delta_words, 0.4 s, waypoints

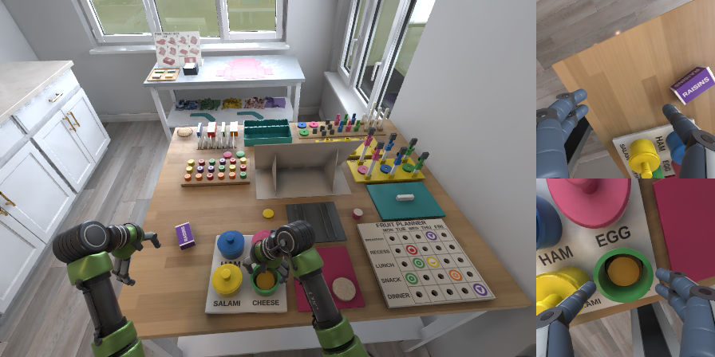R -4 744 330, 0 100 -1, 98 0 -20, 81, tips 0 -50 146, 12 49 147, -12 48 147. L -368 694 344, 0 100 0, 39 0 92, 103, tips 0 60 145, 12 -60 146, -12 -59 146. Base. Camera 1691, 0 71 70, 100 0 0

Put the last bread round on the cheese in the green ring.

R right 152 up 11 near 10 cw 18 open 2t500500500i500501500m500501500 L right 0 close 1t500500500i500500500m500500500 B500500500
